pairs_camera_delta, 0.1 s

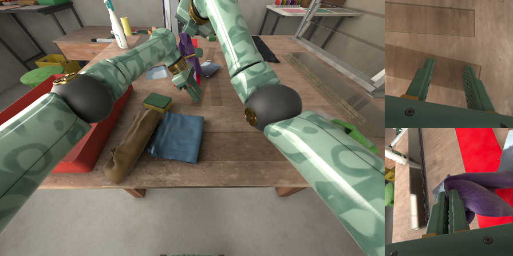R -21 -349 478, -33 -22 92, 86 32 39, 4. L 22 -135 539, 54 61 58, -19 76 -62, 41. Base. Head 0 50. Camera 347, 0 -64 -77

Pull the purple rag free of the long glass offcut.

R: position x=+3 y=-3 z=-3 rotation rx=+1.0 ry=+1.1 rz=-0.3 grip=+2 | L: position x=+0 y=+5 z=+6 rotation rx=-0.7 ry=-0.4 rz=+0.4 grip=+1
